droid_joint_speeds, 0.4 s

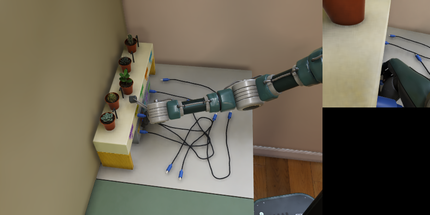R joints 38 18 -16 52 -10 -82 131, 656 -376 32, 47 -2 -88, -42 -88 -20, 2, tips 14 35 105, 18 59 109, 6 45 63, -10 43 56, -22 42 51. Torso joints 791. Base. Camera 633 420 1134, -4 -61 -79, -99 14 -5

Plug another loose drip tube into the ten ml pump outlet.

[-0.11, 0.03, 0.02, 0.20, 0.01, -0.09, -0.01, 0.90, 0.000, -0.014, 0.003, -0.005, 0.018, -0.001, 0.000, -0.003, 0.005, 0.000, -0.003, 0.003, -0.001, -0.002, 0.002, 0.000, 0.000, 0.000, 0.000]
